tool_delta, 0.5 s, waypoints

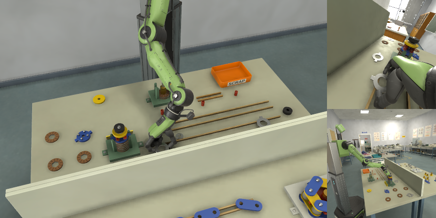R -17 940 686, 10 96 -28, -95 0 -32, 33, tips 16 13 110, 16 79 111, 6 44 74, -10 40 66. Base. Camera 1749, -1 72 69, 100 1 0

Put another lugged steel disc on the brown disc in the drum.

R499500506501499497484t500505499i500495497m500500497r500500497 B500500500
